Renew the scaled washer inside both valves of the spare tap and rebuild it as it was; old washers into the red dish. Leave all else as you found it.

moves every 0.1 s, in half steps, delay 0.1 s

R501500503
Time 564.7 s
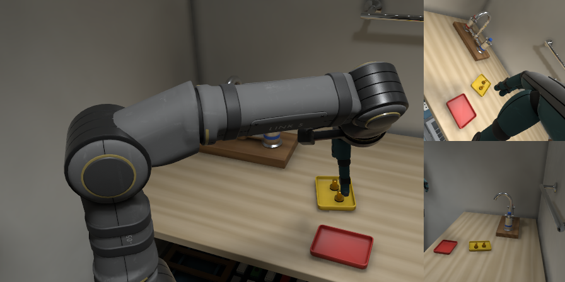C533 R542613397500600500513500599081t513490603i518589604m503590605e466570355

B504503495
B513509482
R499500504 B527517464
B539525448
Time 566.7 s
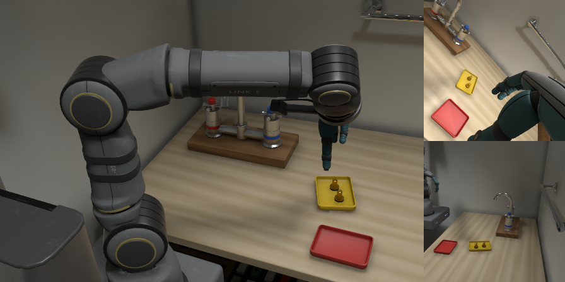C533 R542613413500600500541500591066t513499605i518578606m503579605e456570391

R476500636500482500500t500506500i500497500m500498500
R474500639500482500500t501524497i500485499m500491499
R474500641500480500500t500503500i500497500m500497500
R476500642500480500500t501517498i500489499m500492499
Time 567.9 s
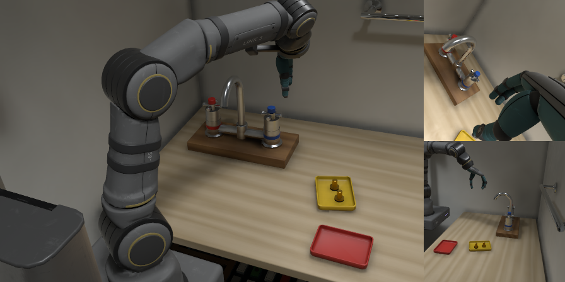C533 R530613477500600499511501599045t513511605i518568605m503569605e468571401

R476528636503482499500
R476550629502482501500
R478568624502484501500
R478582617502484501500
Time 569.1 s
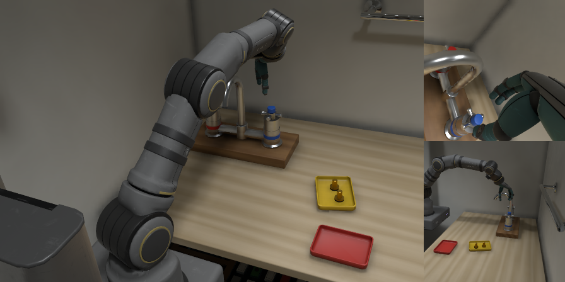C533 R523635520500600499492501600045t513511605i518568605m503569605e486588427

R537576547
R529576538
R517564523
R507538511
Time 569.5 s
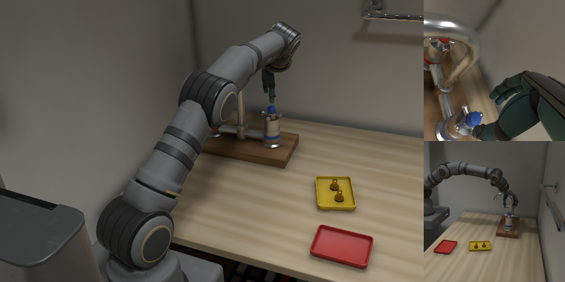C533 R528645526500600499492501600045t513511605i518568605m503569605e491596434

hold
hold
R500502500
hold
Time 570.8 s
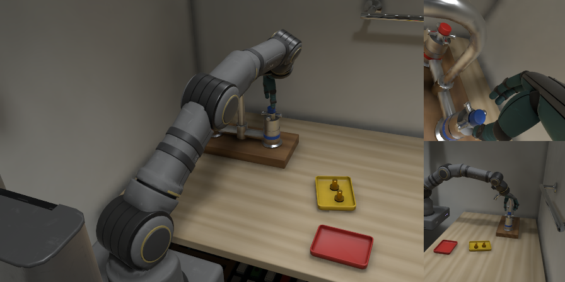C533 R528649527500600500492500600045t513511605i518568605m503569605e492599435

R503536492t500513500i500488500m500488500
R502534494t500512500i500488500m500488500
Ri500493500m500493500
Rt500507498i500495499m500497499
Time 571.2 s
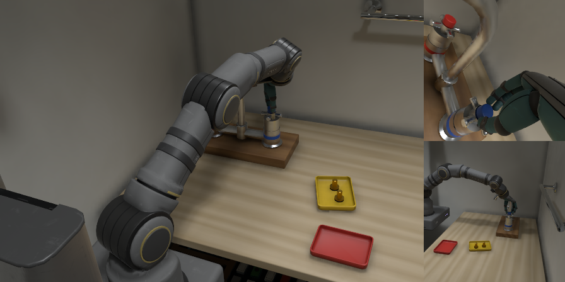C533 R529654526501600500492500600018t513524605i518555606m503555606e492598434

Rt501516494i499490496m500496498
Rt503525489i499484493m500494496
Ri499483494m500493497
Rt503524490i499482494
R502504501500500500500
Ri499482493
hold
R503498499
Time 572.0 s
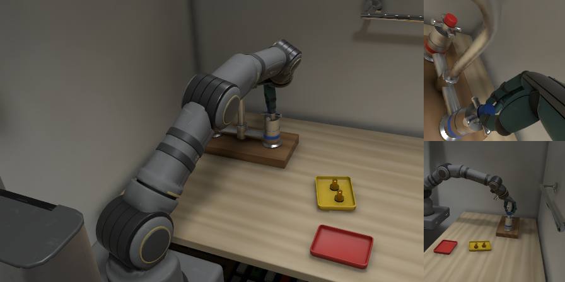C533 R528654526501600500492500600013t513527604i517553605m503552604e492598434

R503490499
R503482499
R502476501t502521491i500484494m501495498
R502476501t502523490i500483493
Rt502521492i499484494
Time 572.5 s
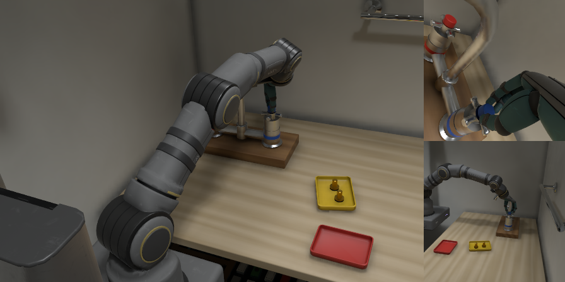C533 R529653526501600500492500600013t513527604i518553605m503551604e492598434

Rt502516495i498487496m500497499
Rm500496499
hold
Rt504517494
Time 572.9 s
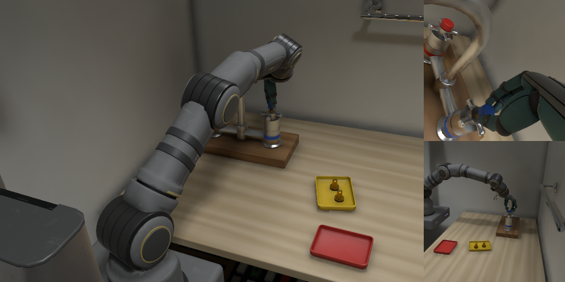C533 R529651526501600500492500600014t512526604i518553605m503552605e492598434

R503500497t504516495i499488496
R514498490t503514496i499489496m500497499
R529500478t503512496i499490496m500498499
R554506460t502511496
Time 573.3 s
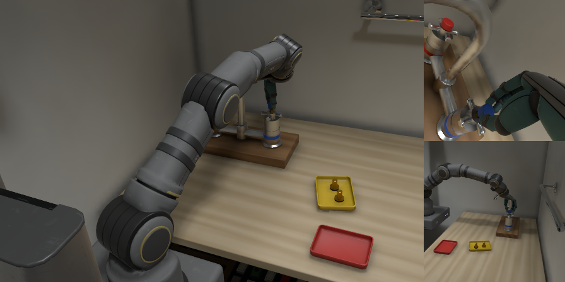C533 R529651526501600500492500600014t513526604i518553606m503552605e492598434

R577518442i500492497m500499499
R594540431t502510497
R596560432
R582582442
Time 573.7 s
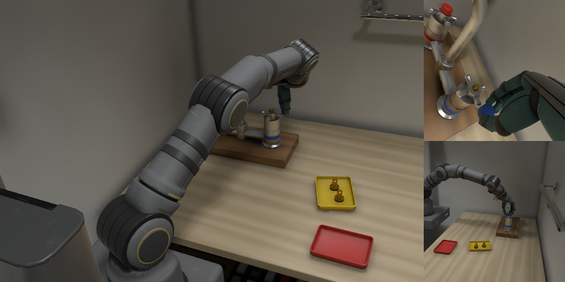C533 R539653518501600500492500600014t513526604i518554605m503552604e496599431

R563598454t501509498
R540606472
R520610486
R508608494
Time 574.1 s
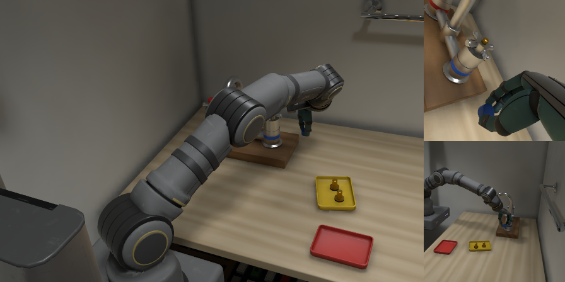C533 R550667510500600500492500600015t513526604i518553605m503552604e503605428

R503604499
R500586500
R500564500
R500538500
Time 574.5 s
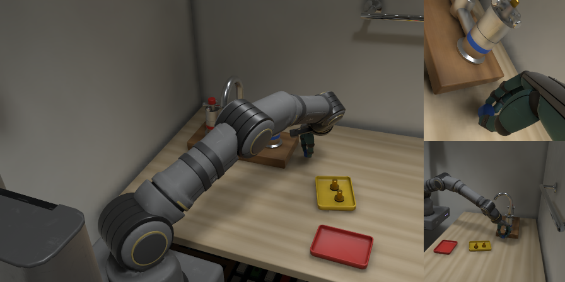C533 R551683510500600500492500600015t513526604i518553605m503552604e506611429

Rt502509497i499493498m500499500
R500506500
Rt502510497i499492498
Rt502512497
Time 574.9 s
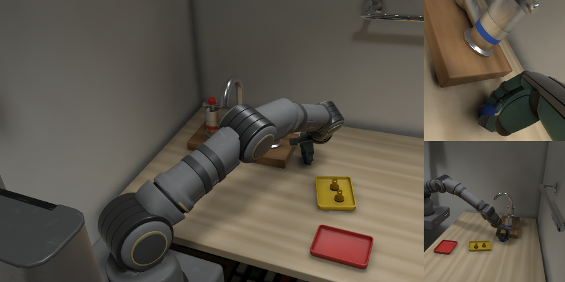C533 R551688510501600500492500600015t513526604i518553605m503552604e507614430

Rt502513496i499490497m501498500
R500500500t502514496
hold
Rm500498499
hold
Rt502511497i500491497
R500502500500502500500t501505499i500496499m500499500
R500504500500504500500t500499500i500501500m500501500
Rt500499500m500502500
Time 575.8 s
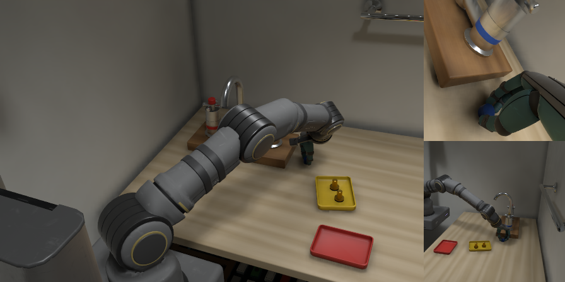C533 R551688510501600500492500600015t513525604i518554605m503552605e507613429

Rt500499500i500502500m500502500
Rt500498500i500502500m500503501
Rt500496500i500505500m500505501
R500488500500498500500t500489500i500511500m500511501
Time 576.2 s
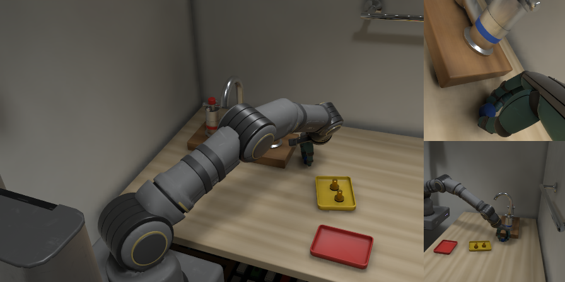C533 R551688510501600500494500600020t513523604i518556605m503555605e507613429

R500474500t500481499i500515500m500515500
R497448514500502500500t500479500i500517500m500518500
R491422531500508500500t500481500i500517500m500519500
R478408556500518500500t500485500i500516500m500517500
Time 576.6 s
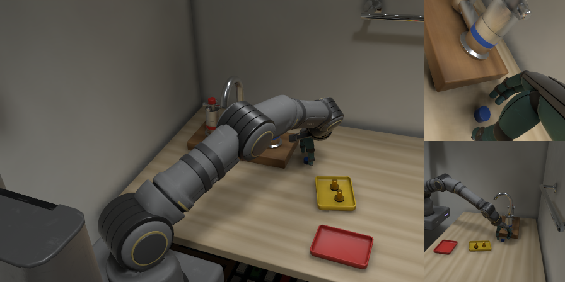C533 R551684511501600500494500600055t513505604i518573606m503572606e506612429

R463400576500526500500
R441402579500534500500
R422402572500538500500
R406404550502538501500
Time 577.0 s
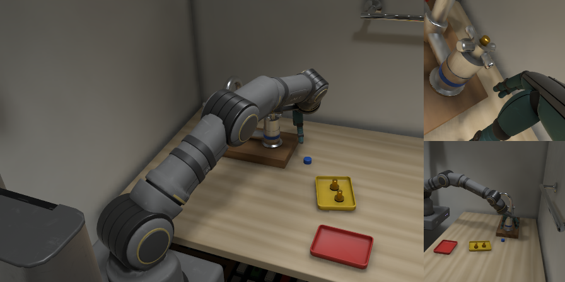C533 R545669521500600500507500600080t512493604i518586605m503585606e500607434

R400404526502536501500
R414414508502530501500
R437430497500522500500
R465456496
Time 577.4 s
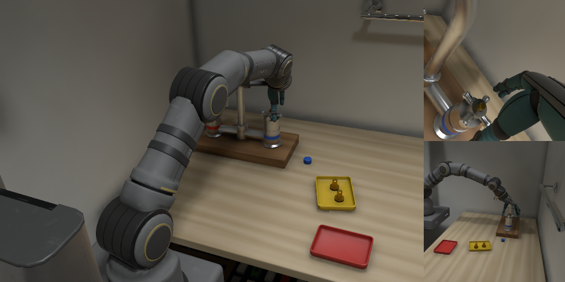C533 R531655526500600501526499597080t512493604i518586605m503586606e487595435

R484476497
hold
hold
hold
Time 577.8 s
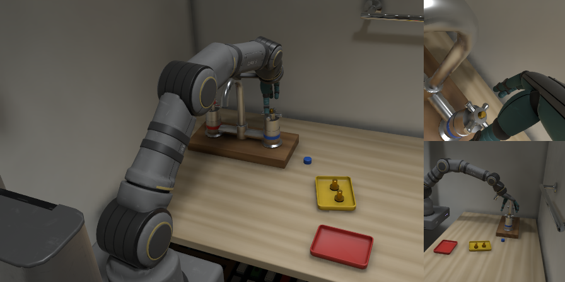C533 R528651526500600500529500596080t512493604i518586605m503586606e482590434

R500500500
hold
hold
hold
R500502500
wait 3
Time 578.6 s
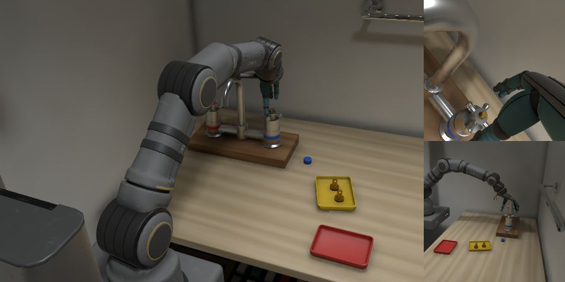C533 R527651526500600500529500596080t512493604i518586605m503586606e482590434

R500520500t500502500m500499500
R500538500t500508500i500494500m500494500
R500548500t500512500i500490500m500489500
R502542501t500511500i500490500m500489500
R501528498t500511500i500490500m500489500
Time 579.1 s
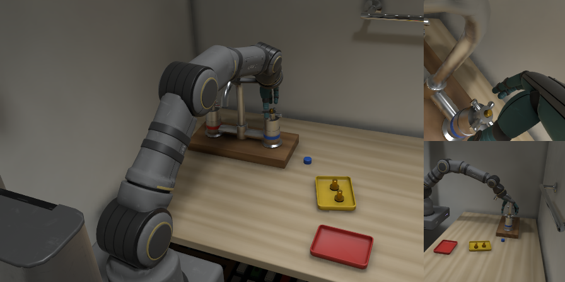C533 R527655526501600500529500596068t513500605i518580606m503581606e483591434

Rt500505500i500491500m500495500
Rt500505500i500497500m500501500
Rt500500499i500497500
Rt500503500i500500499m500498500
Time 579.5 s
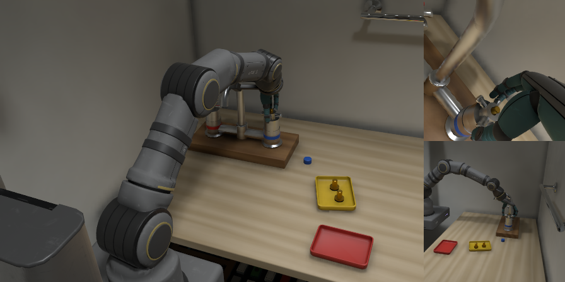C533 R527659526501600500529500596052t513507605i518570606m503575606e483592435

Rt500507500i500497500m500495500
Rt500512499i500494499m500493499
hold
R502498501t500512499i500494499m500491499
R502486501i500496500m501490499
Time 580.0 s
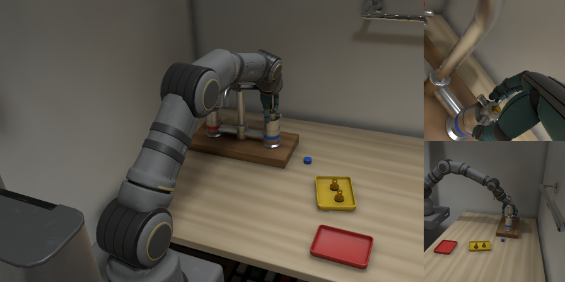C533 R527659526501600500529500596047t513510604i518565605m503576606e483592435

R502468501t500511499m501489499
R500438500
R499416496
R500420477
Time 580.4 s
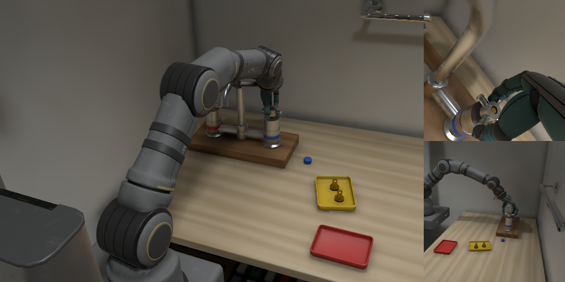C533 R527656526500600500529500596045t513510604i518561605m503575606e483591434

R501442454
R503490420
R500532396
R502566380
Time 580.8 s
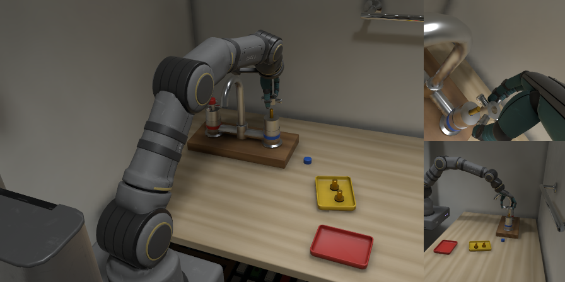C533 R527646520501600500529500596045t513510604i518561605m503575606e481586429

R501584375
R501594375
R501598377
R500606392
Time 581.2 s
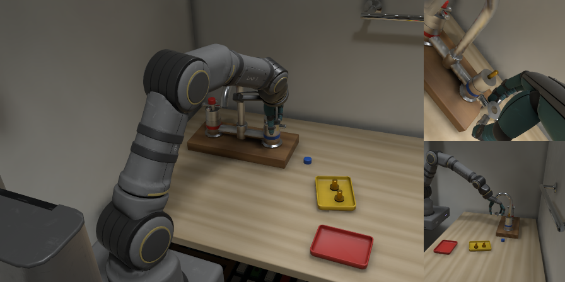C533 R528657502501600501529499596045t513510604i518561605m503575606e480579418

R500610411
R501616443t499512499
R501614468
R500596487
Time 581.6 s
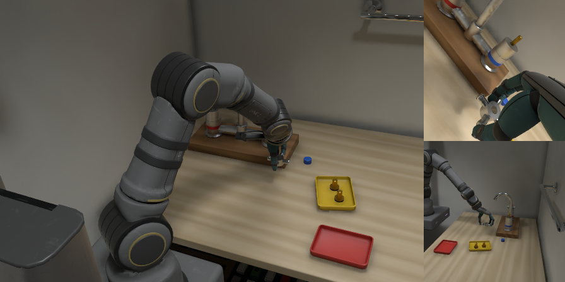C533 R528674487501600500529499596045t513510604i518561605m503575606e485579412

R499572496
R501542498
hold
hold
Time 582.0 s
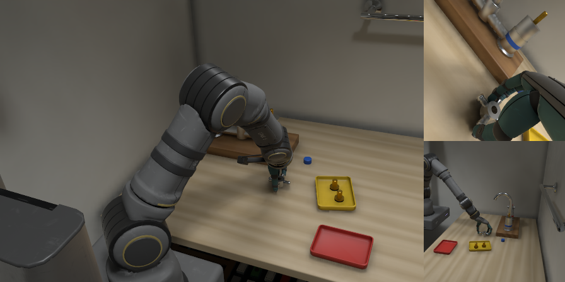C533 R528687485500600500529500596045t513511605i518561605m503575606e495585411

Rt498510499m501490499
hold
hold
Rt500505500m500495500
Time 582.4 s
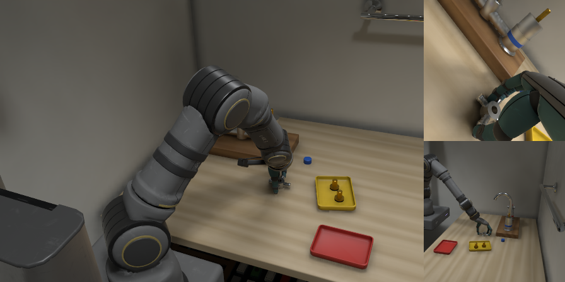C533 R528688485501600500529500596045t513510605i518561605m504575606e495586411

R499500502500498500500t501500500m499500500
Rt501499500i500501500m500501500
Rt500499500i500502500m500502500
Rt500498500i500503500m500502500
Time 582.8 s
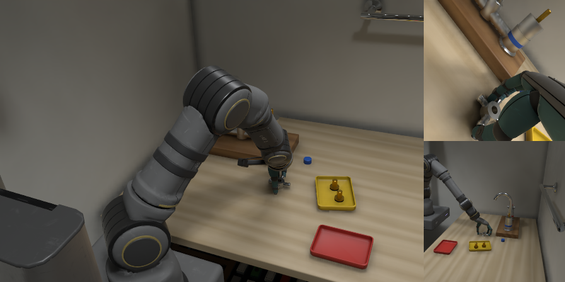C533 R528688485501600500528500596048t513509605i518561605m503577606e496586411

R500498500t500497500i500504500m500503500
R502486501t500491500i500513501m500508500
R500468500500502500500t500488500i500518501m500511500
R500438500i500516500m500507500
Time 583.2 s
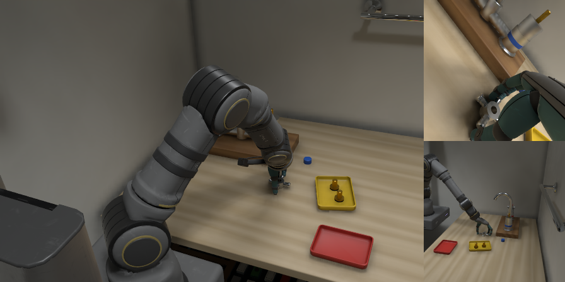C533 R528687486501600500528500596060t513504605i518570606m503582606e495585411

R499412502m500502499
R502394520500496500500m500498499
R502386543500490500500m500496500
R501386575499480502500m500496500
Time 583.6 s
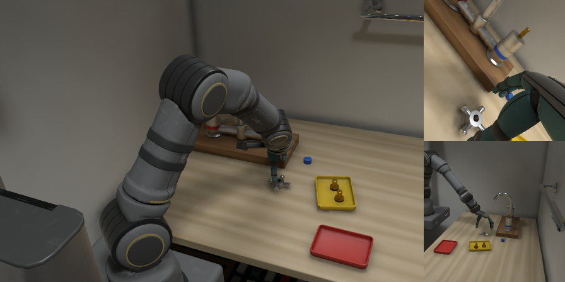C533 R528674487501600500528500596076t513496605i518582605m503586605e487580411

R502392598499474502500t500501500
R501398613500470500500
R502404621500468500500
R502422628500466500500
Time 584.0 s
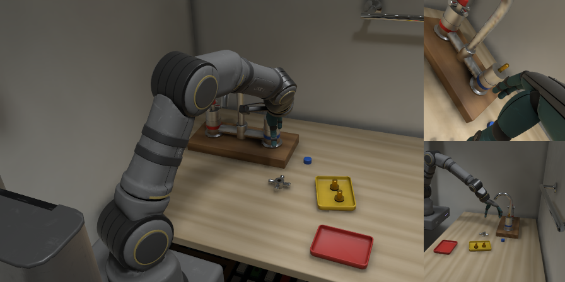C533 R528658501500600500515500599073t513497605i518582605m503583605e483580416

R500444632500464500500
R502478615500468500500
R502504590503476499500
R502514556503486499500
